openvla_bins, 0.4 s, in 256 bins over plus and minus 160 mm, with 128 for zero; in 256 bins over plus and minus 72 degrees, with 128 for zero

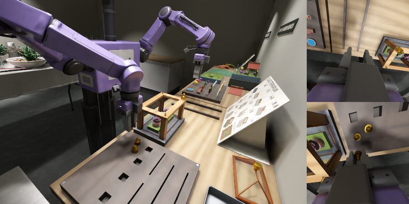R -92 95 545, -6 90 43, -53 34 -78, 24. L 258 -157 809, -7 90 43, -53 33 -78, 38. Base. Camera 392, 7 -90 -43

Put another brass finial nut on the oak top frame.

158 61 149 128 126 126 0 128 128 128 128 128 128 104 128 128 128
